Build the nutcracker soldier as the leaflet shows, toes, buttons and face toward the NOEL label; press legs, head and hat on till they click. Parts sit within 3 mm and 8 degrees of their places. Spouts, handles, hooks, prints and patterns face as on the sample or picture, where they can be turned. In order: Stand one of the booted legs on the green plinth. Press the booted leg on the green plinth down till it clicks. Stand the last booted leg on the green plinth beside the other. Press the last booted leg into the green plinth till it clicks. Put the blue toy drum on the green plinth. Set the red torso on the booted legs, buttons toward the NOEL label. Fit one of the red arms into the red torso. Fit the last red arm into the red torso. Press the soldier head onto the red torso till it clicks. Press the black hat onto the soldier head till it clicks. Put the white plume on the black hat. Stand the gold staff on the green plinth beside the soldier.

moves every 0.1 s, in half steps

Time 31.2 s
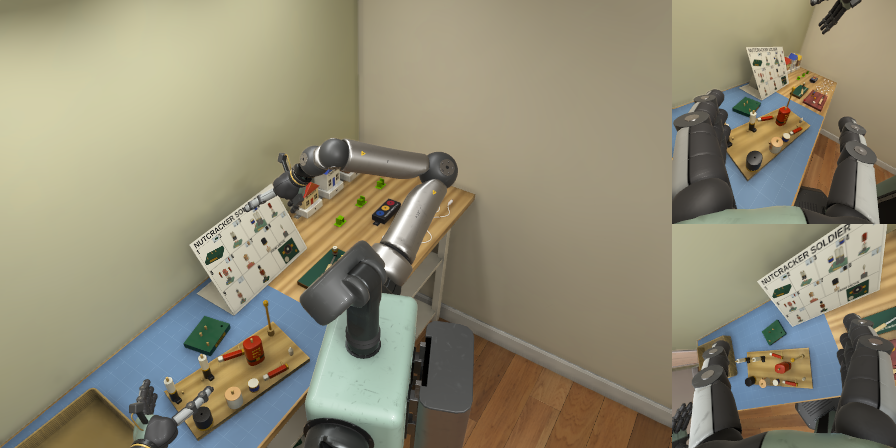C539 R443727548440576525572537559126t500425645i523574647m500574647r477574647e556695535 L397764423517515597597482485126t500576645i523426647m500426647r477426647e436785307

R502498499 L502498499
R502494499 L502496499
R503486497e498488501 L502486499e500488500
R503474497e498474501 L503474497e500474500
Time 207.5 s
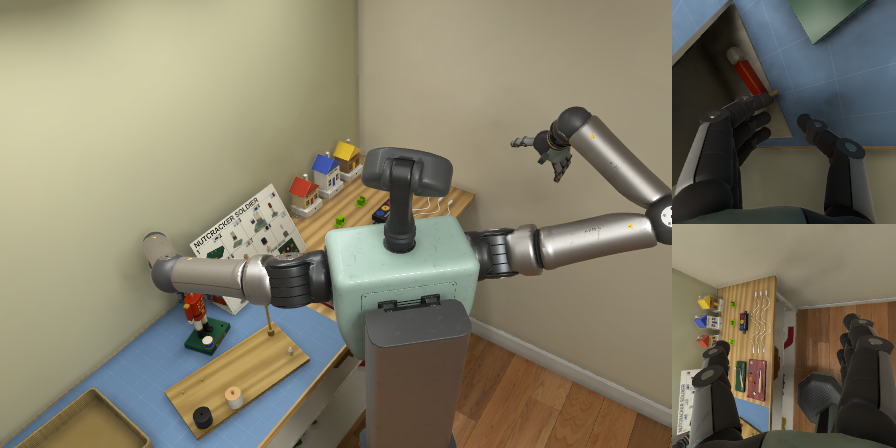C539 R630705564502576565581537454126t500425645i523574647m500574647r477574647e658673454 L370832561528593523417536457030t500525645i523477647m500477647r477477647e386732487

L505496496494468490500
L505496496494468490500
L504496494492468490500
L506496493491468489500
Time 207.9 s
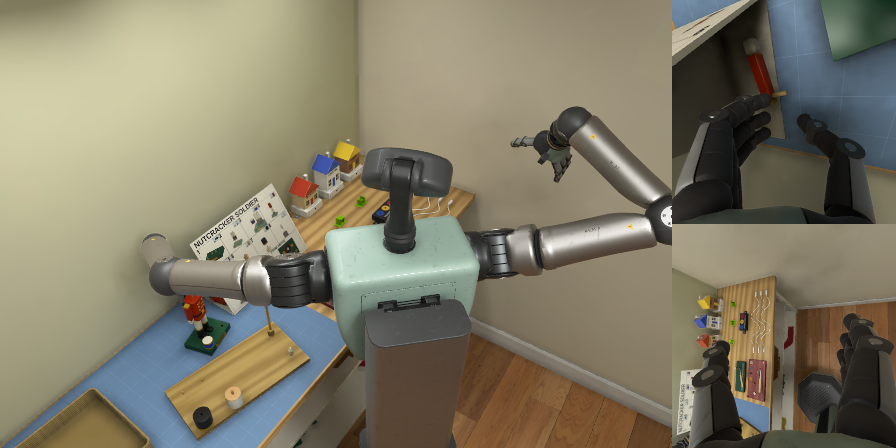C539 R630705564502576565581537454126t500425645i523574647m500574647r477574647e658673454 L371832560529593524431538439030t500525645i523477647m500477647r477477647e385732484

L507496495491468489500
L507496495491468489500
L508496494490470487500
L510496494489470485500
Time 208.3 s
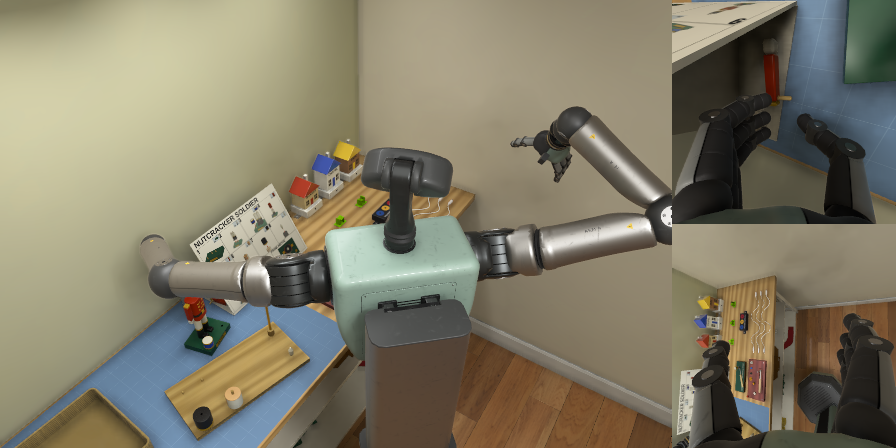C539 R630705564502576565581537454126t500425645i523574647m500574647r477574647e658673454 L373831559532591525454538420030t500525645i523477647m500477647r477477647e385733483

L510496494487472484500
L510496492487472484500
L510494494489472483500
L510496492489472483500
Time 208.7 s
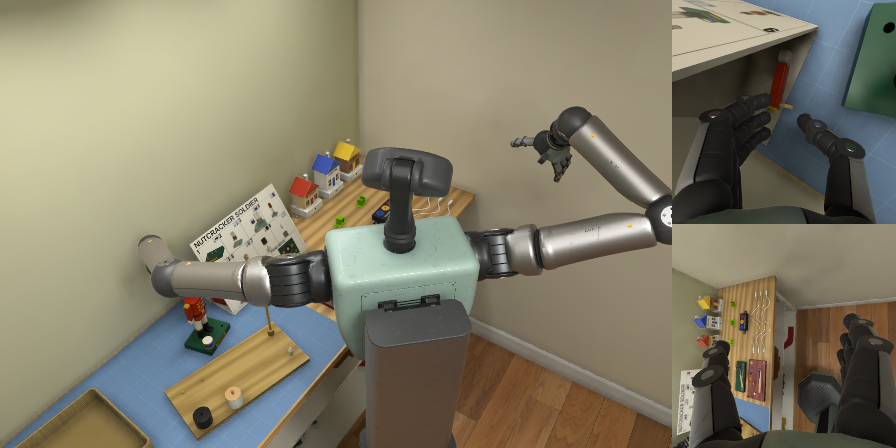C539 R630705564502576565581537454126t500425645i523574647m500574647r477574647e658673454 L374831558537590524474535410030t500525645i523477647m500477647r477477647e386735485

L508496494490478487500
L507496495492484492500
L506498498496492495500
hold
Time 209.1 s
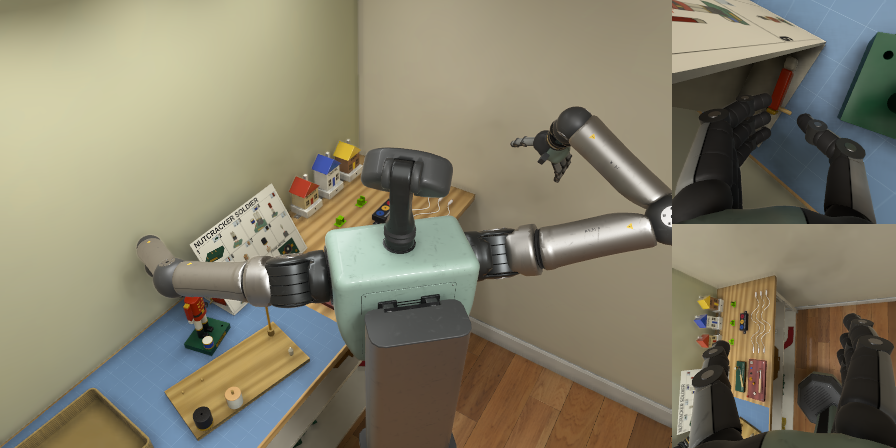C539 R630705564502576565581537454126t500425645i523574647m500574647r477574647e658673454 L376831558541588523488530405030t500525645i523477647m500477647r477477647e387736486

hold
hold
L510502502501502497500
L516506508502502495500
L520508511501502493500
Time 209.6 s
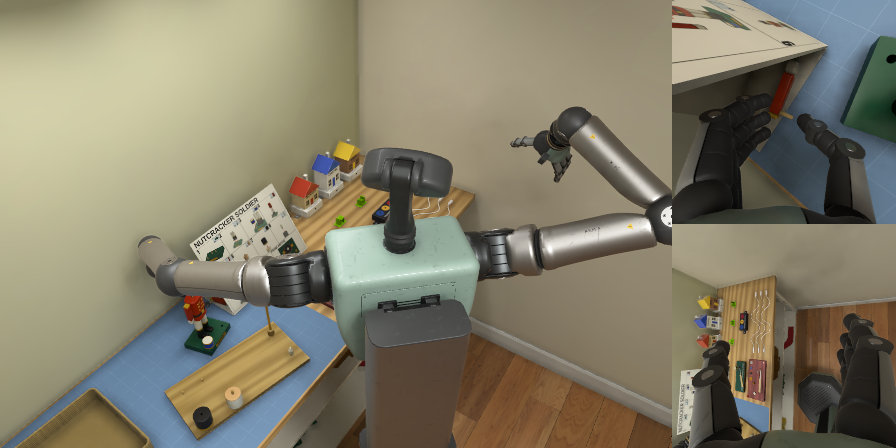C539 R630705564502576565581537454126t500425645i523574647m500574647r477574647e658673454 L377832559543587523488531406030t500525645i523477647m500477647r477477647e388737488

L517506510500502496500
L516506508499502498500
L515506505496502500500
L516506506
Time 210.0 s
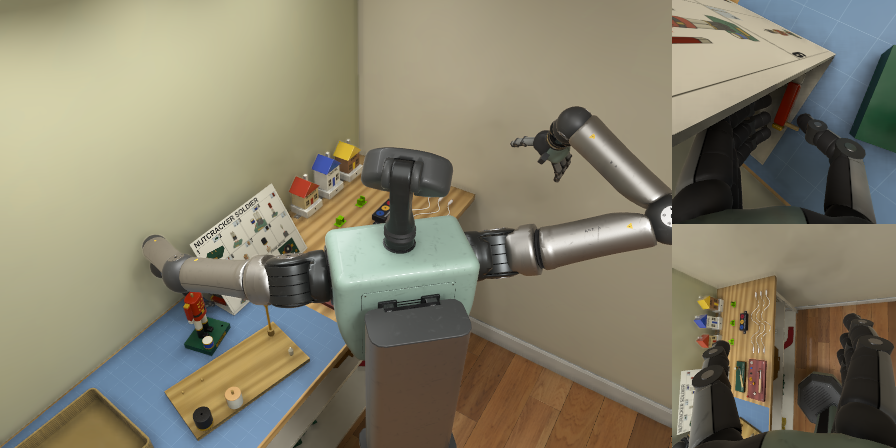C539 R630705564502576565581537454126t500425645i523574647m500574647r477574647e658673454 L381833561545586521487530405030t500525645i523477647m500477647r477477647e390738493

L512504508496500502500
L507508501
L502508499
L498508496
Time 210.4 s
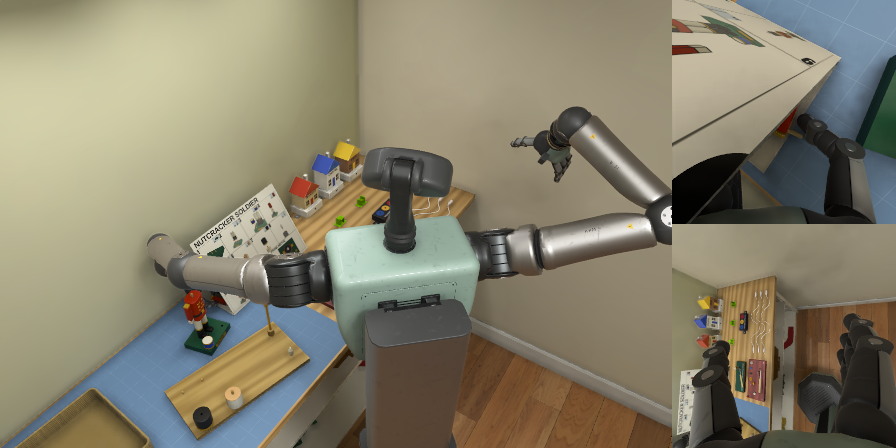C539 R630705564502576565581537454126t500425645i523574647m500574647r477574647e658673454 L382835562545587520487528405030t500525645i523477647m500477647r477477647e392739495

L499506498
L501504497
hold
hold
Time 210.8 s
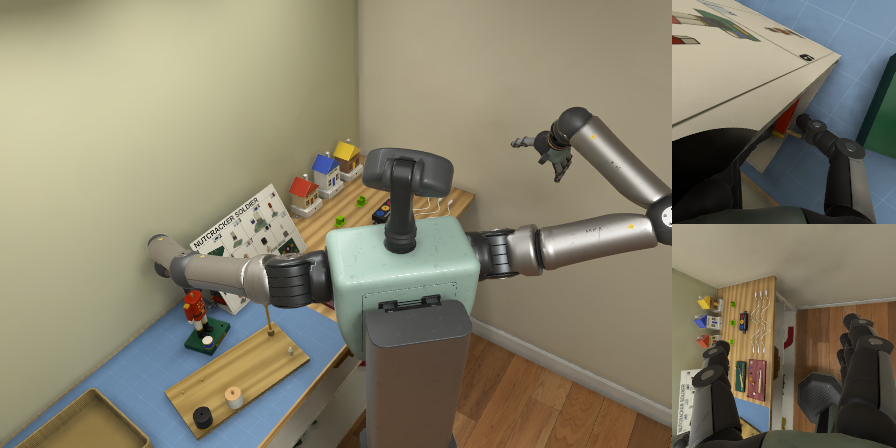C539 R630705564502576565581537454126t500425645i523574647m500574647r477574647e658673454 L382836562545587520487528405029t500524644i523477647m500477647r477477647e393739497

Lt500499501i500502500m500502500r500502500
Lt500496501i500505500m500505500r500505500
Lr500505500
Lt500495500i500505500m500505500r500505500
Lt500495500i500505500m500505500r500505500
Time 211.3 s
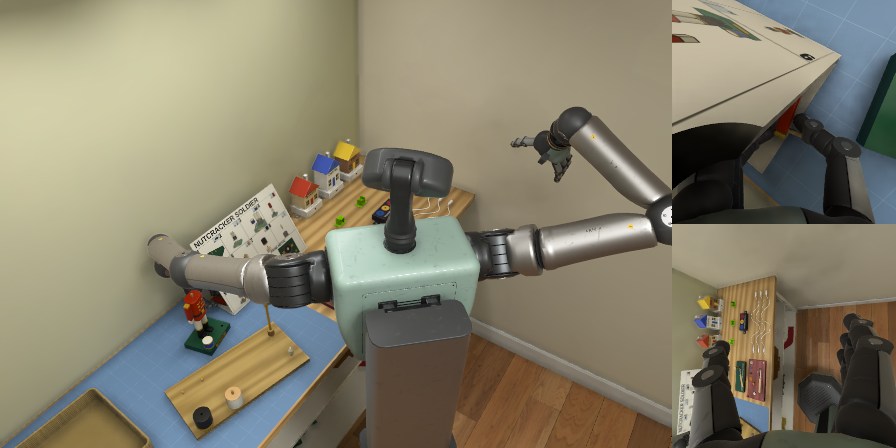C539 R630705564502576565581537454126t500425645i523574647m500574647r477574647e658673454 L382836562545587520487528405020t500520645i523482647m500481647r477482647e393739497

Lt500495500i500505500m500505500r500505500
Lt500494500i500505500m500505500r500506500
Lt500494499i500505500m500505500r500507499
Lt500493499i500505500m500505500r500508499
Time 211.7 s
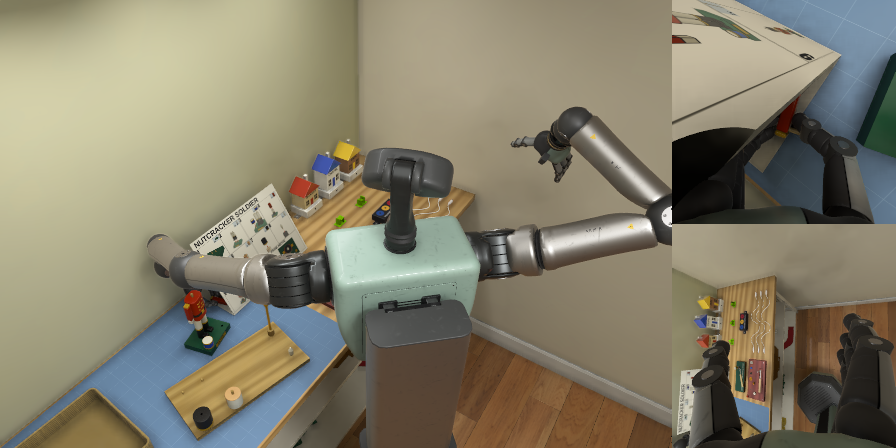C539 R630705564502576565581537454126t500425645i523574647m500574647r477574647e658673454 L382836562545587520487529405015t500519646i523487647m500486647r477482648e393739496

Lt500498499i500505500m500500499r500508499
Li500505500m500500499r500508499
Li500505500r500509499
Lt500497499i500504500r500509499
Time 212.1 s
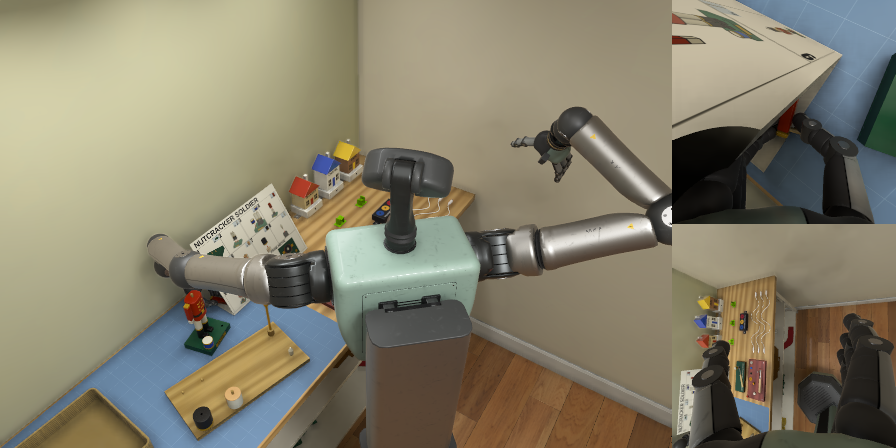C539 R630705564502576565581537454126t500425645i523574647m500574647r477574647e658673454 L382836562545587520487529405015t500519646i523493647m500486647r477484648e393739496

Lr500510498
Lr500510498
Lt500495498i500501499r500507497
Lt500490496i500504498m500503499r500509496
